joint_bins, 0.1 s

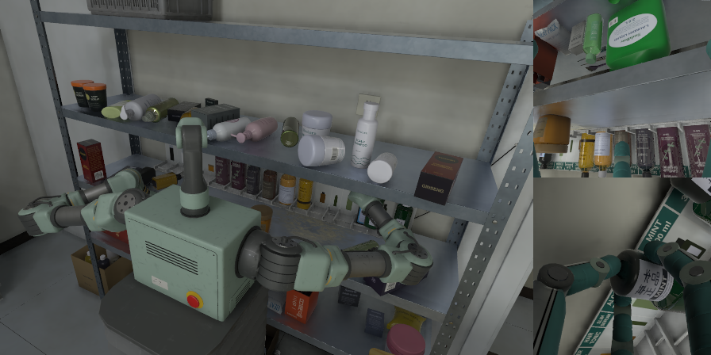R joints 73 51 -67 100 35 -69 -94, 726 -340 1206, 96 -13 -24, -24 4 -97, 31, tips 0 -10 146, 27 15 153, -25 15 152. L joints -47 66 50 139 103 -84 -34, 326 394 1026, 46 -24 -85, 2 96 -27, 142, tips 0 82 147, 71 -41 147, -71 -41 147. Torso joints 449. Base. Camera -490 -422 1766, 81 38 -44, 45 -89 5

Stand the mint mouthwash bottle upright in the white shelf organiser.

129 127 128 125 130 128 127 29 128 128 128 128 128 128 128 128 128 128 128 128 128 128 128 128 255 128 128 128 128 128 128 128 128 128 128 128 128 128
